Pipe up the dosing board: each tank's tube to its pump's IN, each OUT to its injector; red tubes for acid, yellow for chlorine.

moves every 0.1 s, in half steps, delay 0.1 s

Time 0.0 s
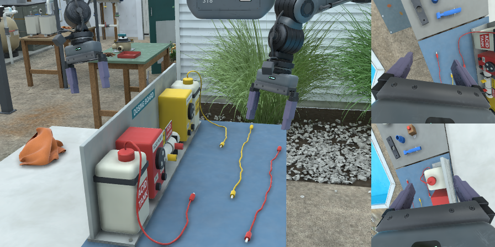C521 R428580537514595471407523530094e399504628 L548594498481597484426496568094e621511548

hold
B500500498
B499501493
B499501486
B499501479
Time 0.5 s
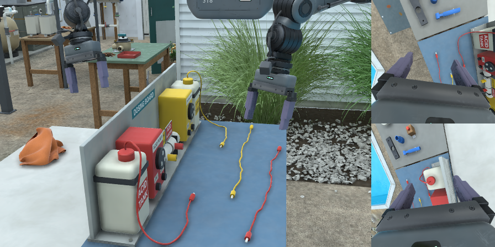C521 R426580540513595470408523532094e399504631 L545594498480597484428496569094e619511547

B498502473
B497503467
B497503460
B496504454
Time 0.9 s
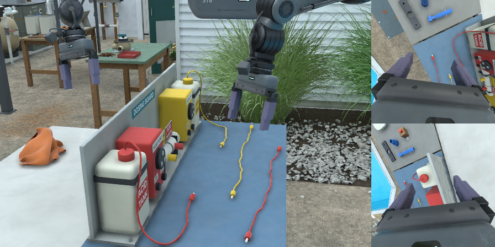C521 R416580553510595469412523541094e399504646 L531594499479597487435496576094e609511540

B496504448
B496505443
B495505439
B495505435
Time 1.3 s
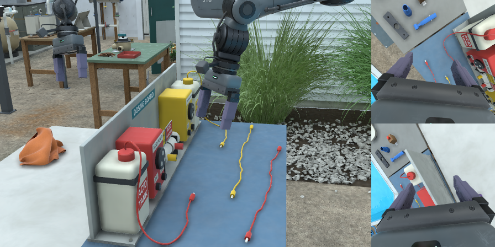C521 R403580577504595468420523555094e402504672 L506593504477597490449496586094e591511531

B495505430
B495506426
B494507424
B494507422
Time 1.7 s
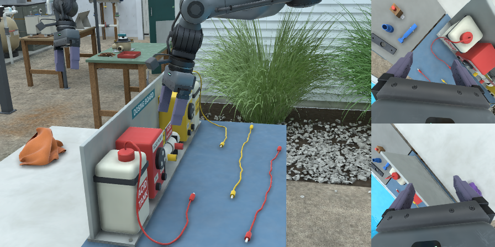C521 R392580611497595468434523572094e413504704 L477594518475597496470496595094e566511525

B494506419
B494506418
B494507417
B494507417
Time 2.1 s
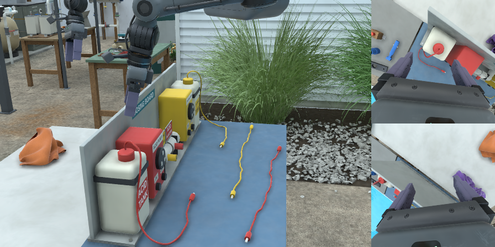C521 R390580652489595469455523586094e433504737 L448594540475597502495496600094e536511524

B494507418
B494506419
B494506421
B494506422
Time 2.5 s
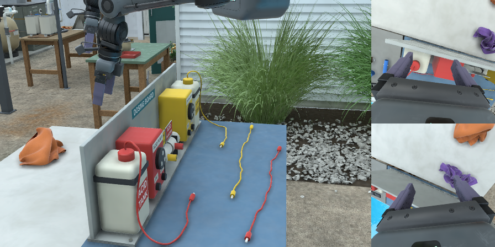C521 R398580691482595473477523595094e461504763 L426594568476597508520496598094e507511532

B494506425
B494506428
B495506432
B495506436
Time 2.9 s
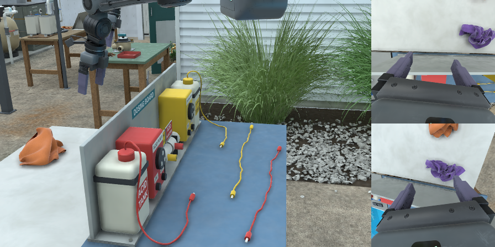C521 R415580727476595478502523597094e490504779 L412594601479597514543496590094e484511544

B495505441
B496504446
B497504451
B497503457
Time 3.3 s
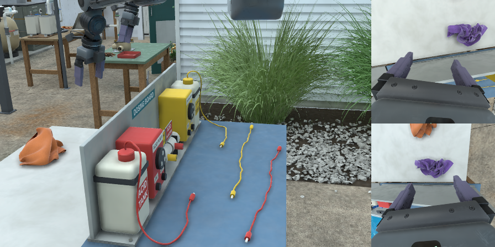C521 R429580746473595482516523596094e515504787 L408594621481597517556496583094e469511556

B497503463
B497502469
B498502475
B499501482
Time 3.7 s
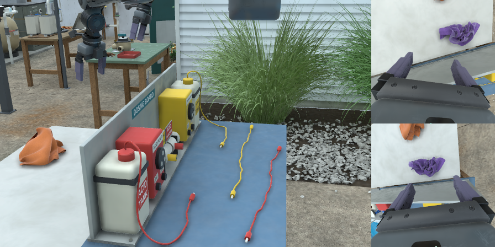C521 R441580757471595485525523594094e529504790 L407594635483597519564496577094e461511565

B499501489
hold
hold
hold
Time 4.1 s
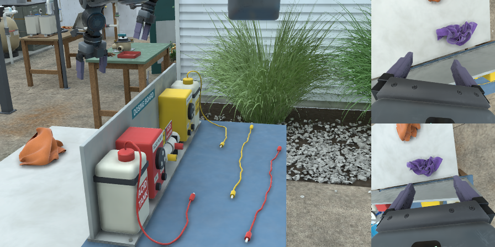C521 R443580759471595485527523594094e532504790 L407594638483597519565496576094e459511566

hold
hold
R530526481504488504460
R561550459506474508460
R577556449506472510460
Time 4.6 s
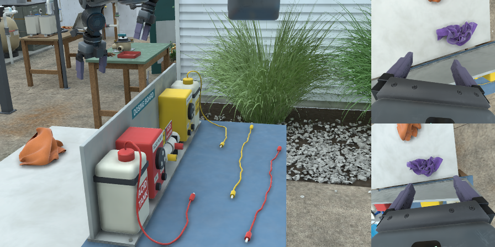C521 R447584756470594485520521596094e537507792 L407593638483597519565496576094e459511566

R575548447504476510500
R575546445502478508462
R575544443502478508500
R577542443504478508500
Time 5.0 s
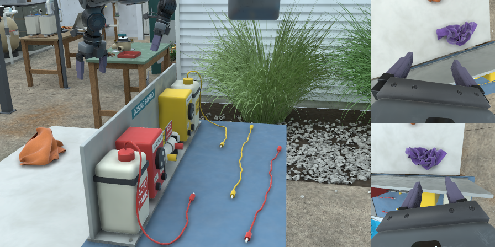C521 R464595744466593482501519598049e548511795 L407594638483597519565496576094e459511566

R577542443504480508500
R577542443502480508500
R577542445500480506500
R577544445500480506500
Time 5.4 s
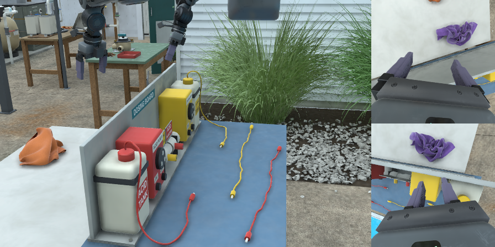C521 R483605730464591479482516597041e556514796 L407594638484597519565496576094e459511566

R577546447502480508500e526510502
R577546447500480510500
R577548449500478510500
R579552451500478508500
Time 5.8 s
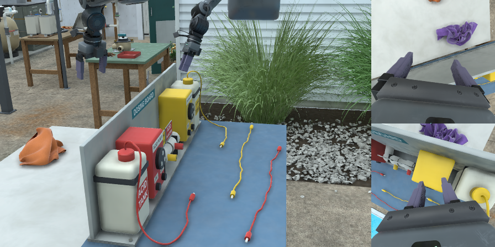C521 R498614720462589474468514594041e562518796 L407594638483597519565496576094e459511566

R577554455500478508500
R575558457500476510500
R573562461498474512500
R571566465498474512500
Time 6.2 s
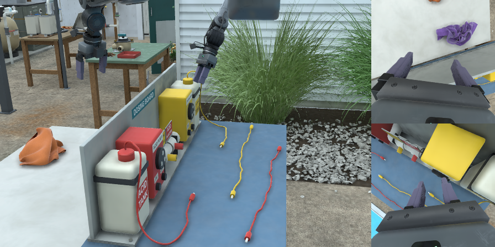C521 R515627710462586467451511587041e564526794 L407594638483597519565496576094e459511566

R569570471498474512500
R564576477496470512500
R558582483496468512500
R550586491496468512500
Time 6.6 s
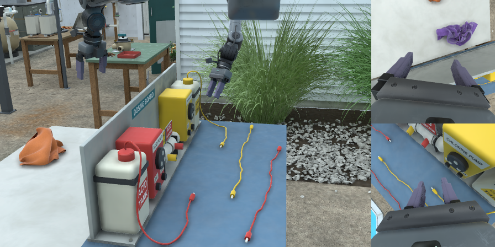C521 R530643704462582457433508574041e562537790 L407594638483597519565496576094e459511566

R544590497494468512500
R532592505492468512500
R524592508492468512500
R516590508492466512500
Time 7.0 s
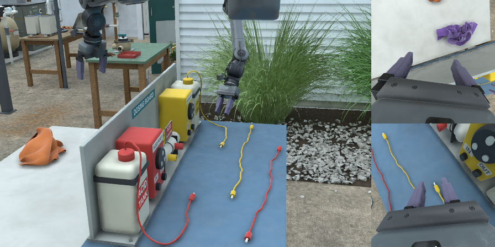C521 R539666704468575442414503552041e558549784 L407594638483597519565496576094e459511566

R510586506492468510500
R502578502494476506500
R498566498498484504500
R498538498500492502500
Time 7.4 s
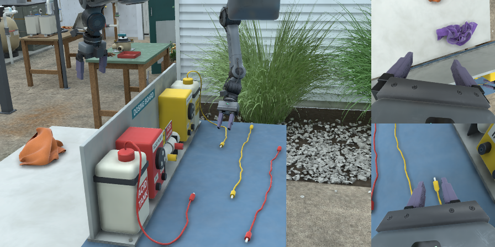C521 R541682705475570433406501535041e554561774 L407594638483597519565496576094e459511566

hold
hold
R498500500
R498504496500500500488
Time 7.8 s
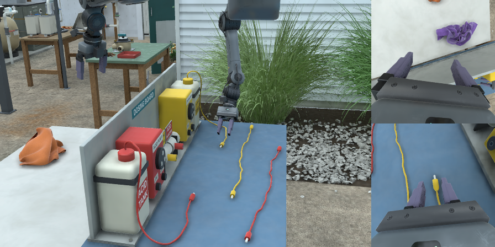C521 R540685704476570433406500533041e553562773 L407594638483597519565496576094e459511566

R492526486
R486548478
R488552478
R494544490
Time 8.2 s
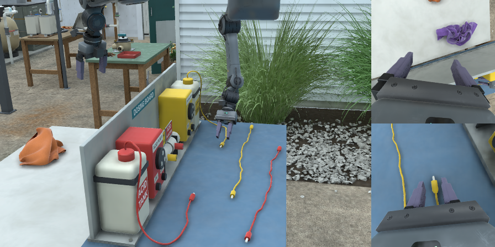C521 R538692701476570432406500533028e553570765 L407594638483597519565496576094e459511566

R498526498
R500508500
hold
R500498502500500500472
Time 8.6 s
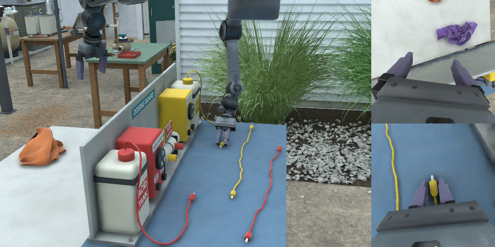C521 R538696700476570433406500533029e553572762 L407594638483597519565496576094e459511566

hold
R500500500
hold
hold
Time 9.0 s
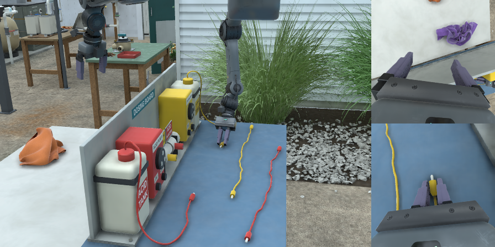C521 R538696700476570433406500533016e553572762 L407594638483597519565496576094e459511566

hold
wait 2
R496474500500510500500
R492450498500522500500
R492448500500530500500
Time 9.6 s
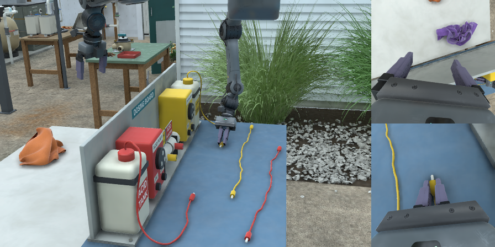C521 R537692700473570434408500538015e555568767 L407594638483597519565496576094e459511566

R490458496500534500500
R488466496500536500500
R486470496500536500500
R486474496500536502500
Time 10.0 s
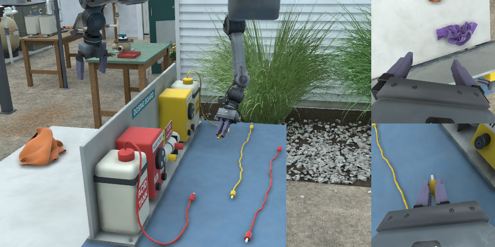C521 R535683700457570443421500561015e562566771 L407594638483597519565496576094e459511566

R484478494500536502500
R482482494500534500500e516510490
R480486494500534500500
R480488492500536500500
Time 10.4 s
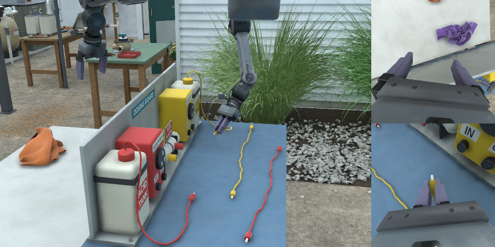C521 R531679699443570457439500580015e566568769 L407594638483597519565496576094e459511566

R482492494500536500500
R478496496500536500500
R476498496500536500500
R478500496500536500500
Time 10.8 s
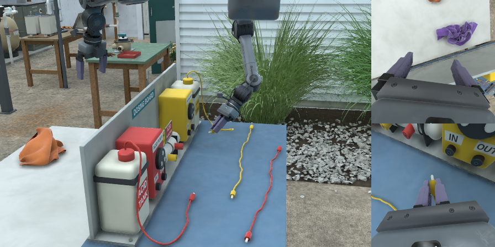C521 R526677697434570474464500593015e571572763 L407594638483597519565496576094e459511566

R478502498502534502500
R476502498502534500500
R474504500500536500500
R472506501500536500500
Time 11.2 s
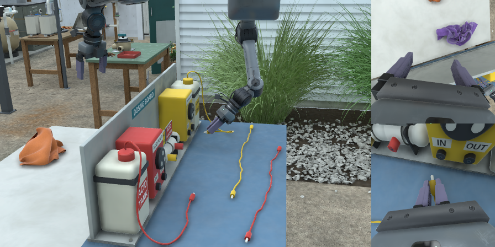C521 R520678697429570495493500600015e574578754 L407594638483597519565496576094e459511566

R474506502500534500500
R472504505500534500500
R472506507500534500500
R472506507502522500500
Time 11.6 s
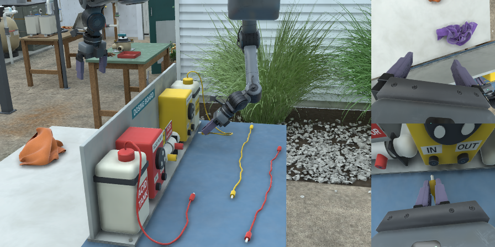C521 R515679698430570511516500599015e574583744 L407594638483597519565496576094e459511566

R476504504
R484500504500502500500
hold
hold
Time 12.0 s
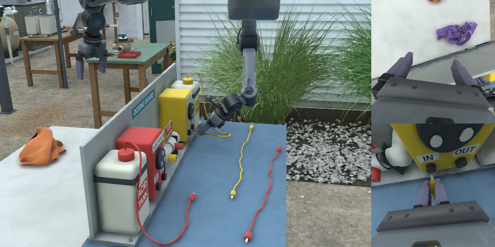C521 R511680698431570517523500597015e573583743 L407594638483597519565496576094e459511566

R500500500
hold
R492500502
R486498504500502500500
R484498506
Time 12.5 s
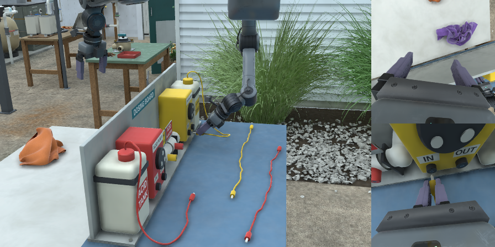C521 R510680699431570517523500597015e572583743 L407594638483597519565496576094e459511566

R486500504e486500506
R484500504
R484498504
R486498504
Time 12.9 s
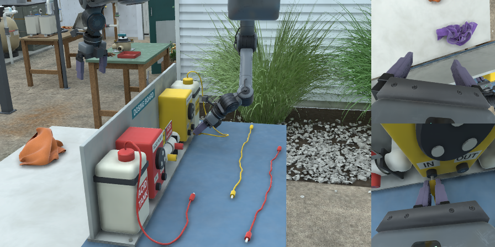C521 R507680699431571517524500597015e570583744 L407594638483597519565496576094e459511566

hold
hold
R472498507502500506500
R456496511502500510500
R444496513502500512500
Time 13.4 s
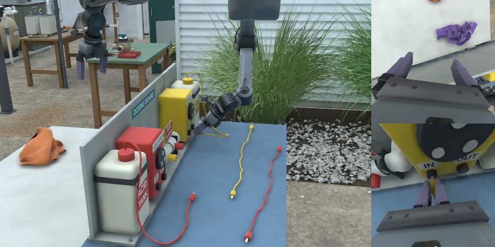C521 R506680700431570517524500597015e569583744 L407594638484597519565496576094e459511566

R436492515502502514500
R434486515
R440482515
R464490509500500506500
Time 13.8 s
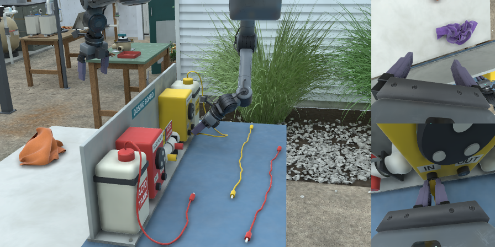C521 R504680700430570517524499597015e569583744 L408594638484597519565496575094e459511566

R488498502498502502500
R498500500498502502500
R502500498
R502500498
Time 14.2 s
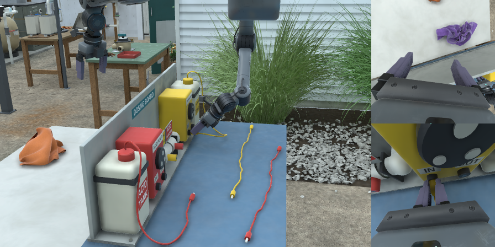C521 R504680700431570517524500597015e569583744 L407594638483597519565496576094e459511566

R502500498500500500500
hold
hold
R504500498500500500525
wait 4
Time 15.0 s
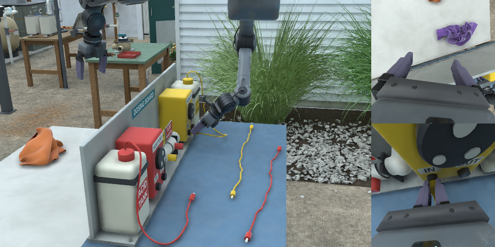C521 R504680700431570517524500597024e570583744 L407594638483597519565496576094e459511566

hold
hold
hold
R516484500 L516510488502506502460
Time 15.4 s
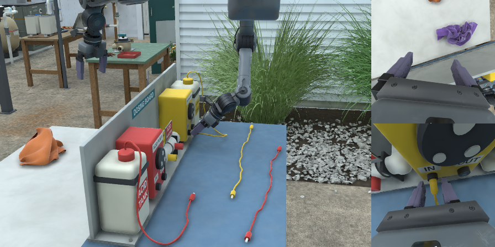C521 R505680700431570517524500597040e570583744 L407594638483597519565496576094e459511566

R544454499 L547528467504516506460
R566438505 L573540449506520508460
R568434523 L581536446508520506500
R559438543 L581526446508518504460
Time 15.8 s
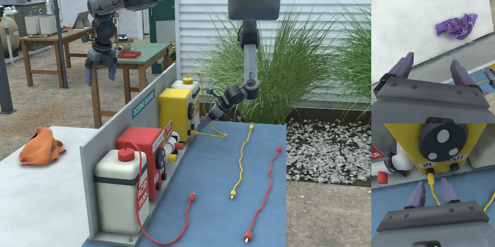C521 R517667702431571517524500597040e576579752 L420600628482595525575497566076e467515549

R555444559e547454559 L581522444506516506464
R553448567e561444559 L583522442506516504500
R549450573e551438561 L583522444506516504500
R543452579 L581522444506516504500
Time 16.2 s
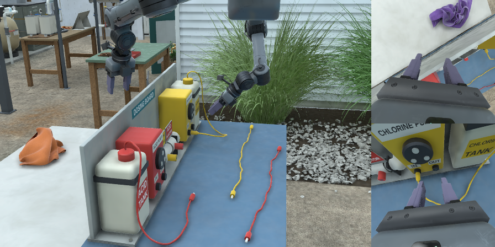C521 R529656716431571517524500597040e587567765 L439605616481593532583498556041e482516531

R540456581 L581522442508516504500
R540458581 L581524442508514504500
R540460581 L581526442506514502500
R538462583 L579528443506516502500
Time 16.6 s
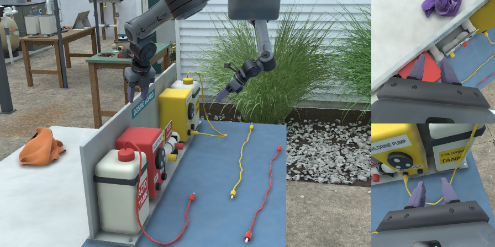C521 R537646734431570517524500597040e590551779 L457610603482591538589498546040e501515517

R538462583 L579530443508518504500
R536462585 L579534443508518504500
R536464587 L577540445508516502500
R536464585 L575546447508518502500
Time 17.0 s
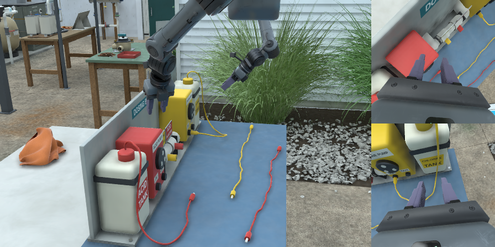C521 R546638753431570517524500597040e589533788 L474618591485588546594498534040e518510510

R536464583 L571550447508520504500
R527472565 L567558451510520504500
R511488532 L563568455510520502500
R502498506 L555576461510522502500
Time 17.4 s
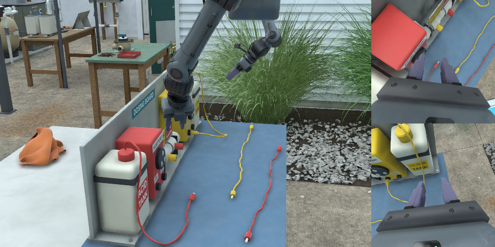C521 R551632766431570517524500597040e588522792 L489631580491584554598498519040e522510509

L549584469510524502500
L538590479512524502500
L526596486512524502500e437570533
L516600494512524500500
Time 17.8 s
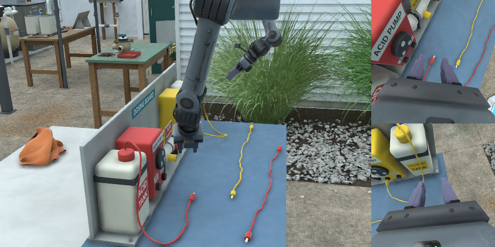C521 R551632766431570517524500597040e588522792 L499651575500579562600499501040e511522513

L504600502510524500500
L506602508510524498500
L500600512510524500500
L498592516510520500500
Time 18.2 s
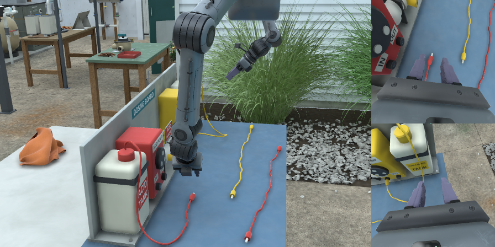C521 R551632766431570517524500597040e588522792 L499676577514572568598500480040e501544527

L498580516506516498500
L500558510502510500500
L498526502
hold
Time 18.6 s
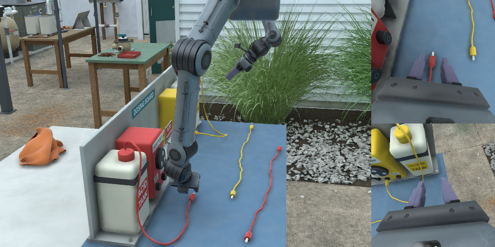C521 R551632766431570517524500597040e588522792 L499686579519570569596500473040e501558538

hold
L498500500
hold
L500504502500500500488
L506522516
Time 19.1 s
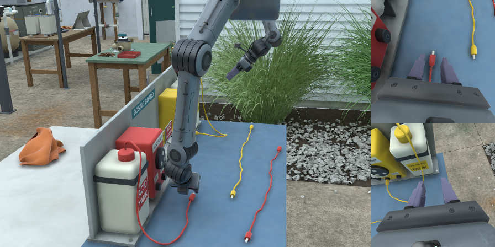C521 R551632766431570517524500597040e588522792 L499686579519570569596500474040e501558538

L509544530
L509550528
L504540512
L500522500
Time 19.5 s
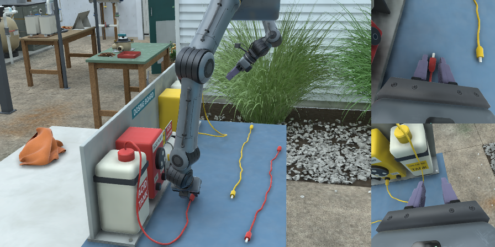C521 R551632766431570517524500597040e588522792 L501694584519570569596500474028e505568546

L500508500
hold
L500500500500500500472
hold
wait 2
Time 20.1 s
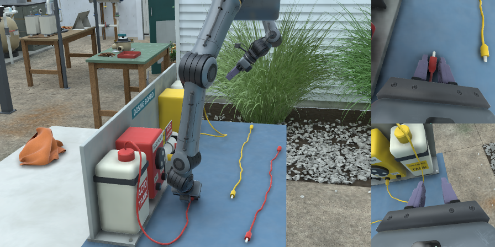C521 R551632766431570517524500597040e588522792 L501696584519570569596500474028e505569548

hold
hold
hold
hold
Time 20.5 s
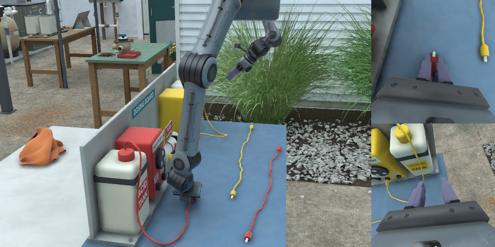C521 R551632766431570517524500597040e588522792 L501696584519570569596500474015e505569548

L498474498500488500500
L498452498500476500500
L496450492500470500500
L498460496502468500500
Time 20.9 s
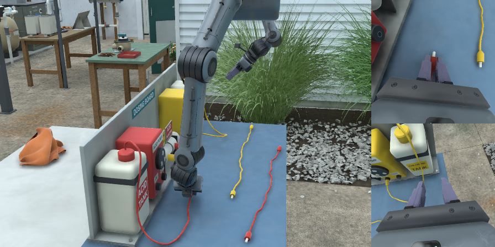C521 R551632766431570517524500597040e588522792 L500689583508570571599500488015e506561537

L500466496502466500500
L498470492500464500500
L496474490500464500500
L496478490500464500500
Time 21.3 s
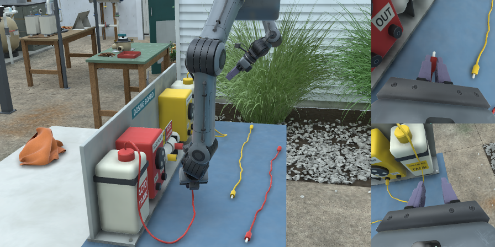C521 R551632766431570517524500597040e588522792 L499682582489570570599500515015e512555529

L496482490500464500500
L496484488500464500500
L494488486500464500500
L492490486500464500500
